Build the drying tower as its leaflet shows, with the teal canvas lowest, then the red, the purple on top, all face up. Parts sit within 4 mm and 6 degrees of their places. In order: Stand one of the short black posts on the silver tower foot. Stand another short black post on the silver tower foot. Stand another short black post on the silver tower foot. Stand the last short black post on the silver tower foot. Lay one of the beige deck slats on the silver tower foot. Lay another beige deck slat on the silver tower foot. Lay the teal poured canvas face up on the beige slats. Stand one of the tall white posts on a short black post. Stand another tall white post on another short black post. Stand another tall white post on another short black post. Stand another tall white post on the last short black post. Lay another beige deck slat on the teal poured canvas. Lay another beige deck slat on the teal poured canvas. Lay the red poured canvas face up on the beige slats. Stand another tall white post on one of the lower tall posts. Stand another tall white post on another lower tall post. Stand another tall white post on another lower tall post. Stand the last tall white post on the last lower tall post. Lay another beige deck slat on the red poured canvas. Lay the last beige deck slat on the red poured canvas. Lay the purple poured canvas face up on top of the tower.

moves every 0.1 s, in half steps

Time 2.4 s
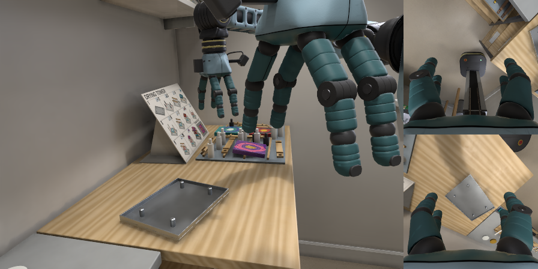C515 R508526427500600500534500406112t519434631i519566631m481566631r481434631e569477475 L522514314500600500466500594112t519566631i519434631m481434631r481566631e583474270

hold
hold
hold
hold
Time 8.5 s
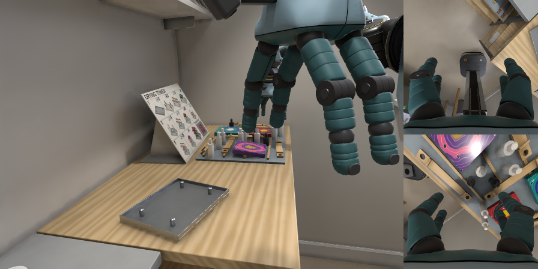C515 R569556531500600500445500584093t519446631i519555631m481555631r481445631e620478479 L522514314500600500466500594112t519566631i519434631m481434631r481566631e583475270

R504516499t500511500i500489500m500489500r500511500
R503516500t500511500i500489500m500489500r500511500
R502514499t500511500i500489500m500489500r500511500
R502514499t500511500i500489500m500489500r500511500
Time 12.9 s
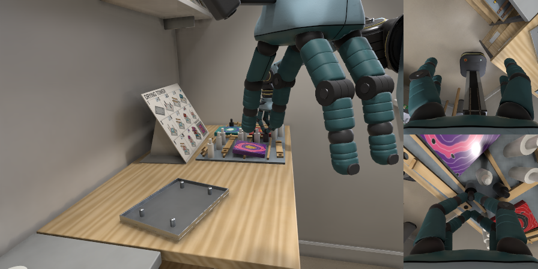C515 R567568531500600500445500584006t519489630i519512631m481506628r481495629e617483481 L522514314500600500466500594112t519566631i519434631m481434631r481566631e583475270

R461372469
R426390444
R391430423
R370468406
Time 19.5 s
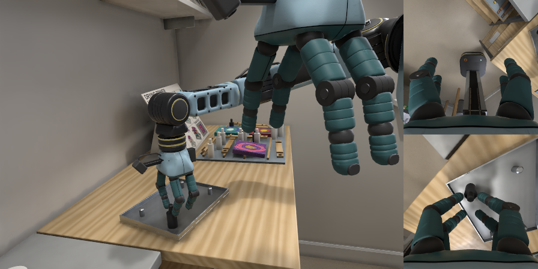C515 R482575395500600500445500584024t518480631i519520631m481517630r481483630e540516444 L522514314500600500466500594112t519566631i519434631m481434631r481566631e583474270

R503478500
R504456502m500502500r500498500
R513436518
R526426543t500502500i500497500m500499500r500502500
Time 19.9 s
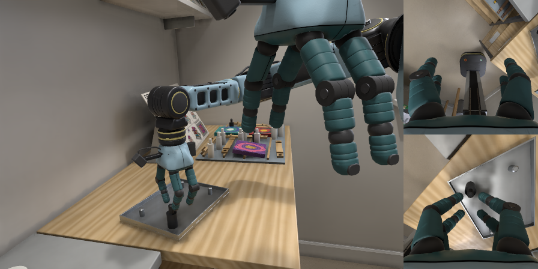C515 R482570395500600500445500583025t518480631i519521631m481520631r481480631e541515446 L522514314500600500466500594112t519566631i519434631m481434631r481566631e583474270

R540438570t500503499i500495499m500496499r500505499
R549458590t500502500i500498500m500499500r500502500
R558476606t500503500i500495499m500495499r500505499
R564488621t500500501i500500501m500500501r500499501
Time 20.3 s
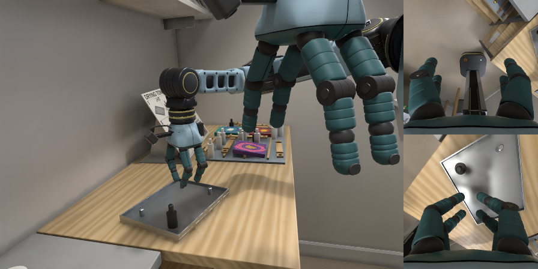C515 R488562407499600500445500584019t518482631i519517631m481517630r481483631e547511457 L522514314500600500466500594112t519566631i519434631m481434631r481566631e583474270

R572492636
R579492645
R583492655i500501500r500499500
R586492660
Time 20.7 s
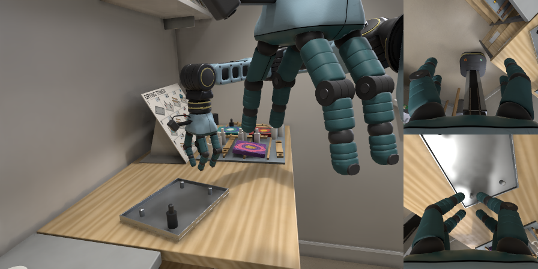C515 R499561428499600500445500583019t518482631i519518631m481518631r481482631e562502473 L522514314500600500466500594112t519566631i519434631m481434631r481566631e583474270

R587492661
R589492663e622400544
R587492661
R587492664
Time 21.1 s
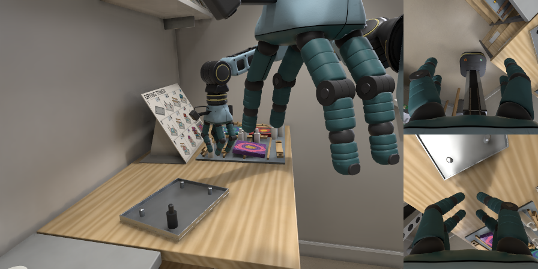C515 R510561449500600500445500583020t518482631i519518631m481518631r481482631e580486481 L522514314500600500466500594112t519566631i519434631m481434631r481566631e583474270

R589492663
R587490664
R586490662
R586490662
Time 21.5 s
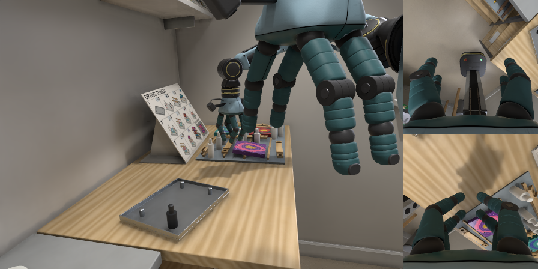C515 R524560477500600499445500583020t518482631i519518631m481518631r481482631e595476482 L522514314500600500466500594112t519566631i519434631m481434631r481566631e583474270

R587492661
R587492661
R587492661
R587492661
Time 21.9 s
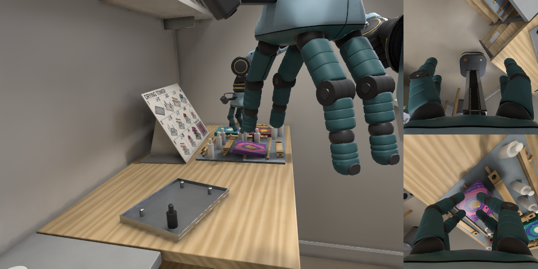C515 R536559502500600499445501584020t518482631i519518631m481518631r481482631e604473481 L522514314500600500466500594112t519566631i519434631m481434631r481566631e583474270

R587494661
R587498661
R584506656
R579516650
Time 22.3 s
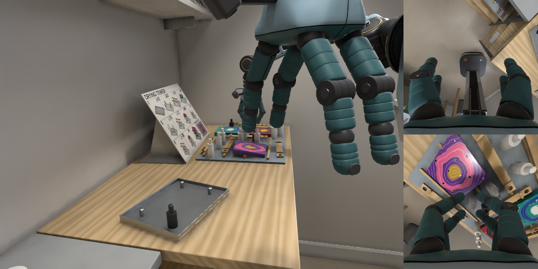C515 R549559527500600499445501584020t518482631i519518631m481518631r481482631e605477482 L522514314500600500466500594112t519566631i519434631m481434631r481566631e583474270

R569522628
R553526599
R535518563
R519510533
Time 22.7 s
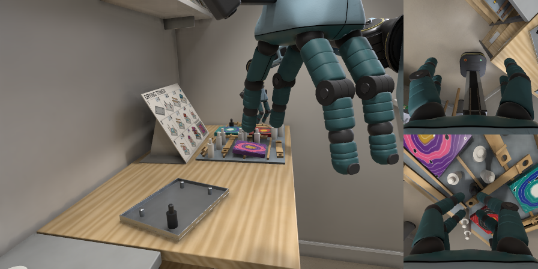C515 R558562543500600498445501584020t518482631i519518631m481518631r481482631e600485484 L522514314500600500466500594112t519566631i519434631m481434631r481566631e583474270

hold
hold
hold
hold
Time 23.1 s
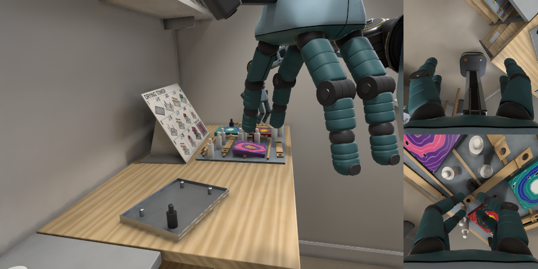C515 R559563546500600500445500584020t518482631i519518631m481518631r481482631e599486484 L522514314500600500466500594112t519566631i519434631m481434631r481566631e583474270

R502516499
R502532499
R502548499
R502554499
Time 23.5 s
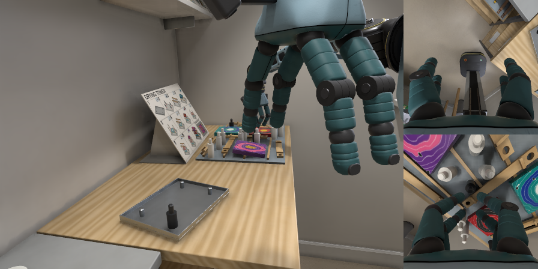C515 R559567546500600500445500583020t518482631i519518631m481518631r481482631e598488484 L522514314500600500466500594112t519566631i519434631m481434631r481566631e583474270

R502548499
R502538499
R503522498
hold
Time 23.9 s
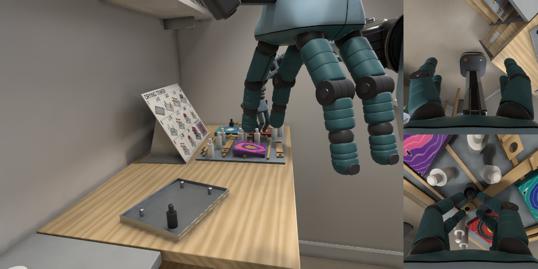C515 R559574546500600500445500584020t518482631i519518631m481518631r481482631e596491484 L522514314500600500466500594112t519566631i519434631m481434631r481566631e583474270

hold
Rt500506500i500495500m500494500r500505500
hold
Rt500506500i500495500r500505500
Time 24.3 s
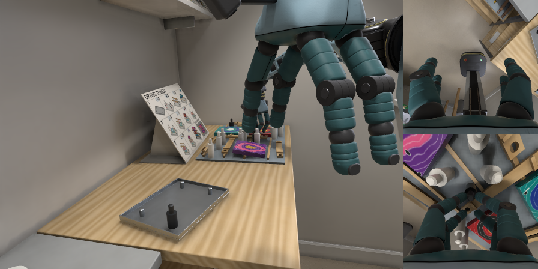C515 R559574546500600500445500584011t518487631i519514631m481513631r481486631e596492484 L522514314500600500466500594112t519566631i519434631m481434631r481566631e583474270

Rt500502500
Rt500505498i500493498m500493498r500506498
Rt500509496i500486494m500487494r500513495
Rt500513493i500481490m500482490r500518491
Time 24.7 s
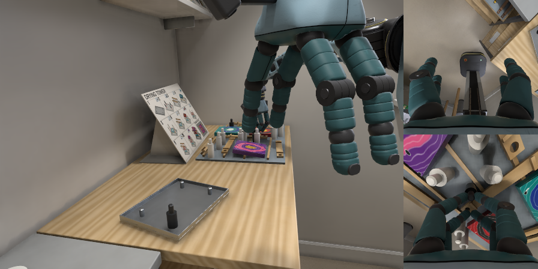C515 R559574546500600500445500584007t518489631i519512631m481506629r481493629e596492484 L522514314500600500466500594112t519566631i519434631m481434631r481566631e583474270

Rm500486493r500514493
R502498499i500481491m500487493r500513493
Rt500512496
Rm500487494
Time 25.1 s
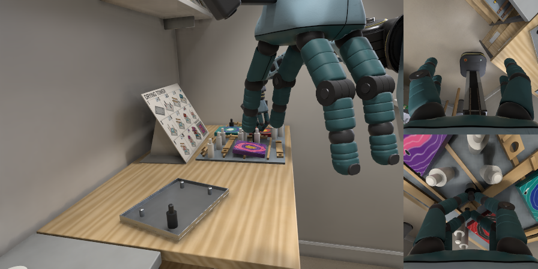C515 R559574546500600500445500584006t518490630i519512630m481505628r481494629e595492484 L522514314500600500466500594112t519566631i519434631m481434631r481566631e583474270

hold
hold
hold
R503476498t500511495i500482492m500489494r500511494
R502450496t500510495i500483492r500511495
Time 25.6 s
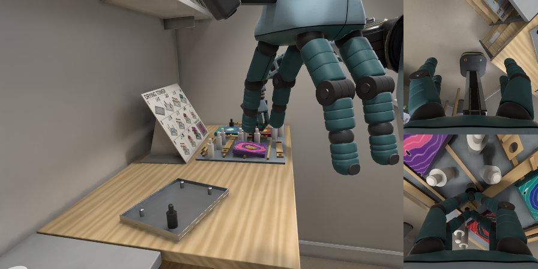C515 R559573546500600500445500584006t518490631i519512631m481505629r481494629e595492484 L522514314500600500466500594112t519566631i519434631m481434631r481566631e583474270

R497410490i500483493m500490495r500510495
R489382478t500510496
R466386445t500511495i500481491m500488494r500512494
R442408411i500480491
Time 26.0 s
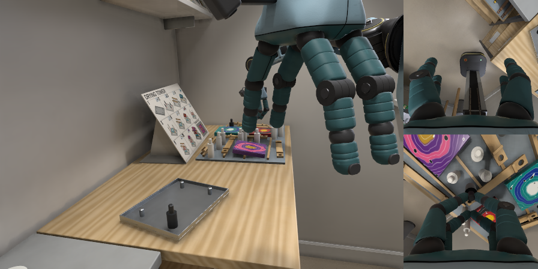C515 R556558542500600500445500584006t518490630i519512631m481505629r481494629e601484483 L522514314500600500466500594112t519566631i519434631m481434631r481566631e583474270

R420444380
R407474362i500481491
R401494354
R401504350
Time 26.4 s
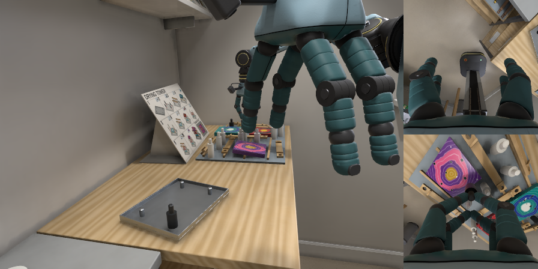C515 R542553522501600501445500584006t518490630i519512631m481505629r481494629e604476481 L522514314500600500466500594112t519566631i519434631m481434631r481566631e583475270

R401508350
R400510348
R400510348
R402512349
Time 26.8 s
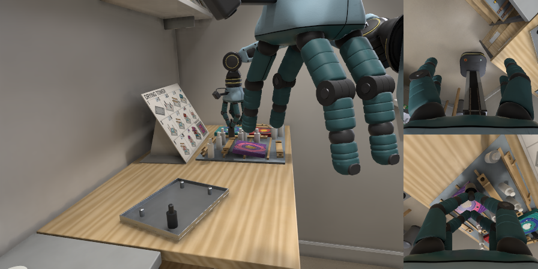C515 R527555500501600501445500584006t518490630i519512631m481505629r481494629e598475481 L522514314500600500466500594112t519566631i519434631m481434631r481566631e583474270

R402510349
R402510351
R402510351
R402510351
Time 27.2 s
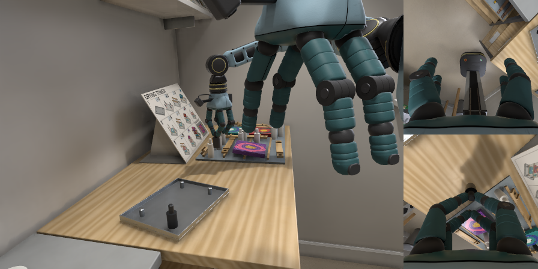C515 R511557478501600500445500583006t518490630i519512631m481505629r481494629e587480482 L522514314500600500466500594112t519566631i519434631m481434631r481566631e583474270

R402510351
R402510351
R402510351
R402510351500500503500
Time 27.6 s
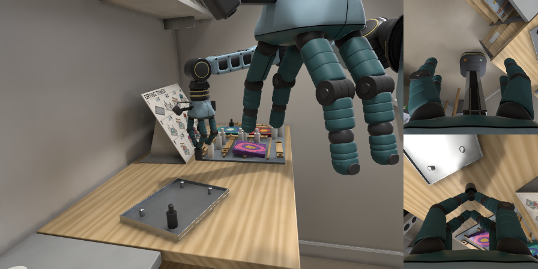C515 R496558456501600500445501583006t518490630i519512631m481505629r481494629e571493478 L522514314500600500466500594112t519566631i519434631m481434631r481566631e583474270

R402510351e380592421
R402512351
R402512351
R402516351
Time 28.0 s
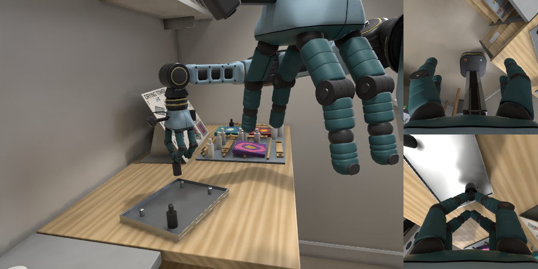C515 R481561434501600499445501584006t518490630i519512631m481505629r481494629e553507466 L522514314500600500466500594112t519566631i519434631m481434631r481566631e583474270

R405522356
R411528364
R429530386
R446526413
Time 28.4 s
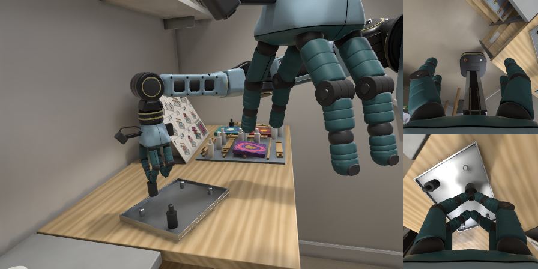C515 R467565414501600499445501584006t518490630i519512631m481505629r481494629e539512445 L522514314500600500466500594112t519566631i519434631m481434631r481566631e583474270

R469518446
hold
hold
hold
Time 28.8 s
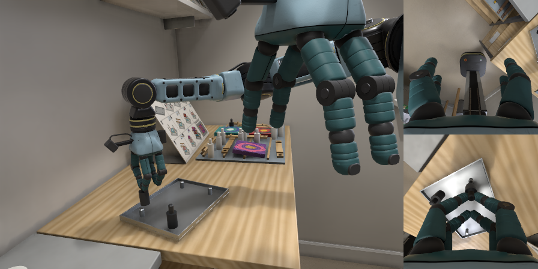C515 R464567409500600500445500584006t518490630i519512631m481505629r481494629e536512437 L522514314500600500466500594112t519566631i519434631m481434631r481566631e583474270

hold
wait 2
R499500498
R495502496
R494504495
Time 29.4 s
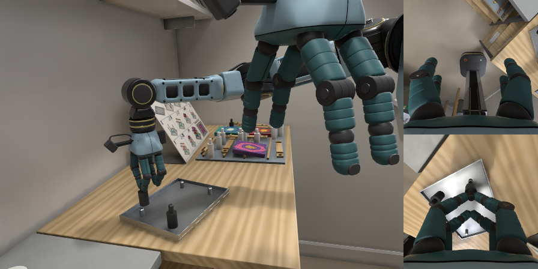C515 R464567409500600500445500583006t518490630i519512631m481505629r481494629e536512436 L522514314500600500466500594112t519566631i519434631m481434631r481566631e583474270

R493506493
R493506493
R494508495501500502500
R497510495
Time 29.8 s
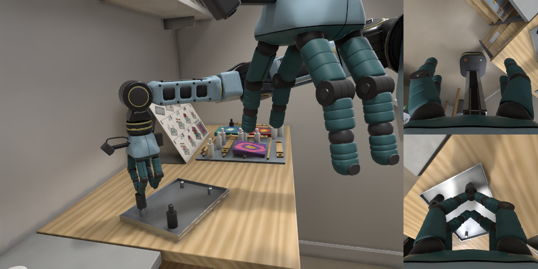C515 R462569408500600500445500583006t518490630i519512631m481505629r481494629e535512433 L522514314500600500466500594112t519566631i519434631m481434631r481566631e583474270

R499512496
R502512499
R503512498
R503512498
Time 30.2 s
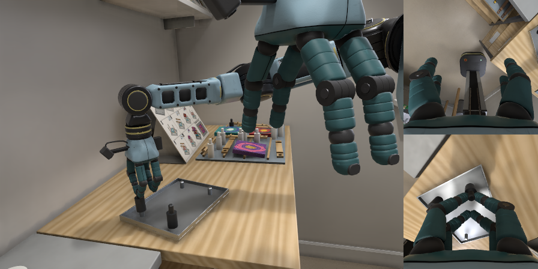C515 R462571408500600500445500583006t518490630i519512631m481505629r481494629e535513432 L522514314500600500466500594112t519566631i519434631m481434631r481566631e583474270

R503514498
R504514499
R504514499t500511496i500480490
R504514499
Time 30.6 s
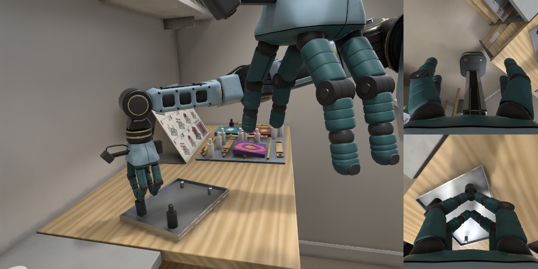C515 R462573408500600500445500583006t518490631i519512631m481505629r481494629e535514432 L522514314500600500466500594112t519566631i519434631m481434631r481566631e583474270

R504512499
hold
R503504500t500510496i500482492m500490495r500511495
Ri500483492r500510495
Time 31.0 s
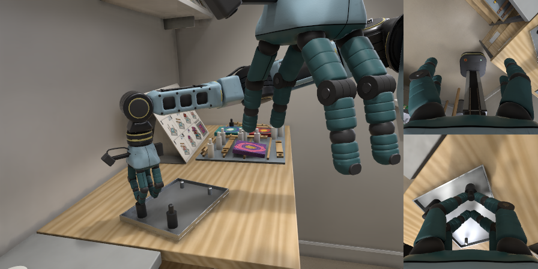C515 R462574407500600500445500583006t518490631i519512631m481505629r481494629e535514431 L522514314500600500466500594112t519566631i519434631m481434631r481566631e583474270

Rt500509496i500484492m500491495
Ri500484493m500491496r500509496
hold
R503498500t500510496i500483492m500490495r500511495
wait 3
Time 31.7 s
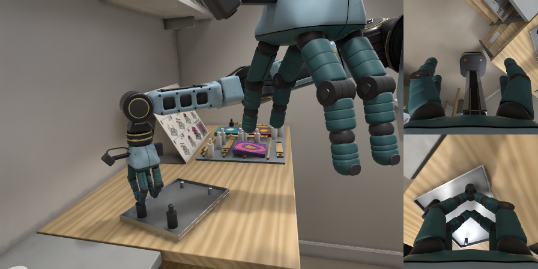C515 R462574408500600500445500583006t518489631i519511630m481505629r481494629e535514431 L522514314500600500466500594112t519566631i519434631m481434631r481566631e583474270

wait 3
Rm500491495r500510495
Ri500484493r500509495
Rt500505498i500492497m500497498r500503498
Rt500499500i500501500m500502500r500498500
Rt500497500i500502500m500504500r500496500
Rt500496500i500504500m500506500r500494500
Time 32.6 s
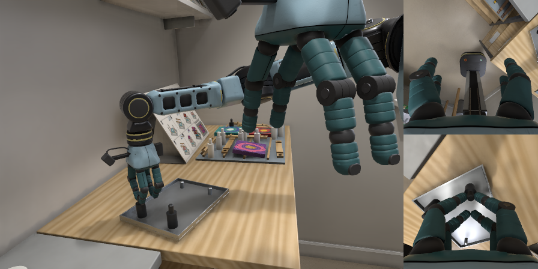C515 R462574408500600500445500583011t518487631i519513631m481508629r481491629e535514431 L522514314500600500466500594112t519566631i519434631m481434631r481566631e583474270

Rt500492500i500509500m500511501r500490501
Rt500492500i500508500m500511502r500490502
Rt500495500i500504500m500509502r500492502
Ri500501500r500495501
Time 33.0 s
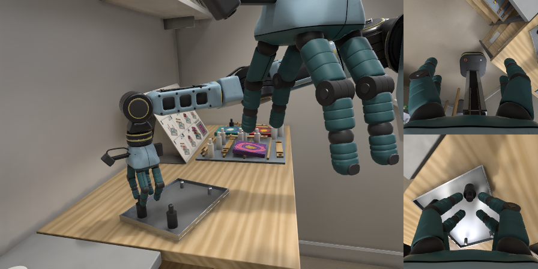C515 R462575408500600500445500583025t518479631i519520631m481519631r481481631e535514431 L522514314500600500466500594112t519566631i519434631m481434631r481566631e583474270

R504482499
R504460499
R514438512
R531426537t500501500m500499500r500501500
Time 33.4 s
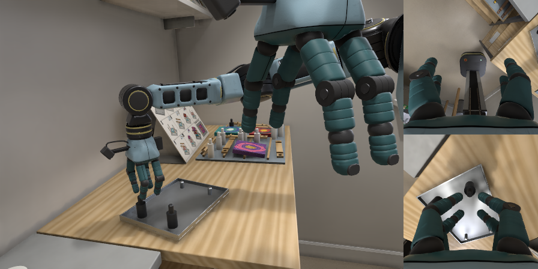C515 R462569408499600500445499583025t518479631i519520631m481520631r481479631e535513433 L522514314500600500466500594112t519566631i519434631m481434631r481566631e583474270

R546434558500490500500t500502499i500497499m500497499r500503499
R555454571500476500500t500506498i500490497m500490497r500510497
R565474584500464497500t500502499i500496499m500496499r500503499
R575486599500458497500t500506498i500491497m500491497r500509497
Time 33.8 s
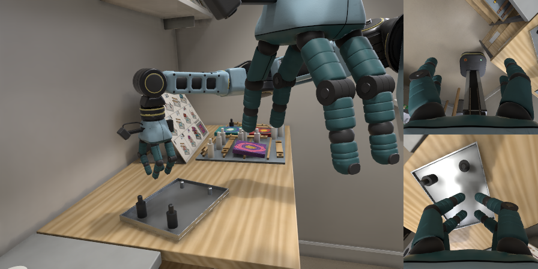C515 R470562419499600500436499577015t518483630i519515629m481514629r481485629e540512447 L522514314500600500466500594112t519566631i519434631m481434631r481566631e583474270

R588490614500454497500t500500501i500500501m500500501r500500501
R599490629499452498500t500504499i500493498m500493498r500507498
R607492640499450498500t500497502i500506503m500506503r500494503
R611490647499450498500i500506502m500506502
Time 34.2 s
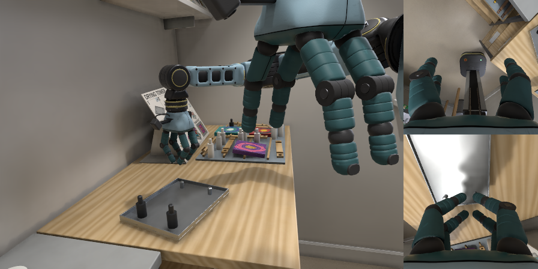C515 R484561438499600500419499558013t518484630i519513630m481512630r481487630e553508465 L522514314500600500466500594112t519566631i519434631m481434631r481566631e583474270

R615490651500448497500
R618488652500448497500r500497501
R619488651500446497500e620382555
R621488650500446497500e616386535
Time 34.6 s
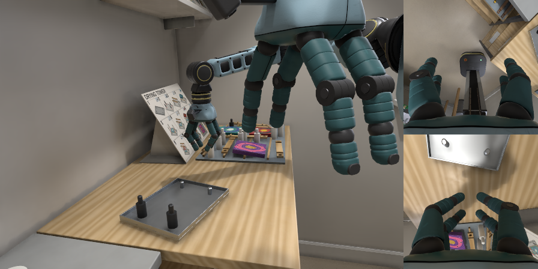C515 R500560461499600500406499534019t518482631i519518631m481517631r481482631e572492479 L522514314500600500466500594112t519566631i519434631m481434631r481566631e583474270

R623488648500444497500e613400521
R625490649499444498500e607416510
R627490645500444500500e602428501
R629490644500444500500e598444497
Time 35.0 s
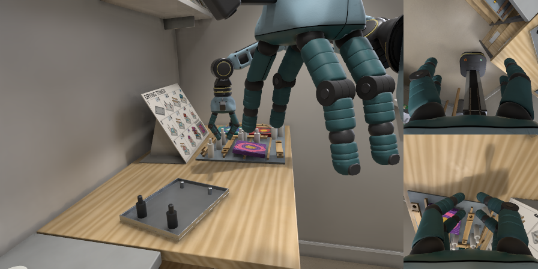C515 R519559483499600500400499505020t518482631i519518631m481517631r481482631e589478481 L522514314500600500466500594112t519566631i519434631m481434631r481566631e583474270

R631490640502442499500e591460494
R633490639502442499500
R636490636502440499500
R638490635500440497500
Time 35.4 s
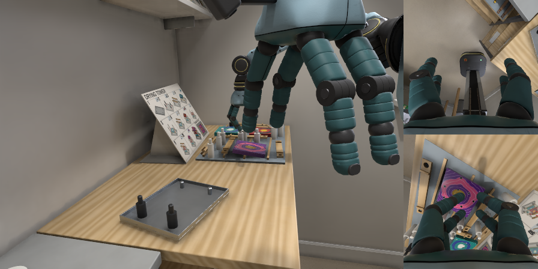C515 R538558505499600500403499475020t518482631i519518631m481517631r481482631e603472480 L522514314500600500466500594112t519566631i519434631m481434631r481566631e583474270

R638490632500438497500
R637490631502438499500
R628492622502438499500
R618496610502438499500
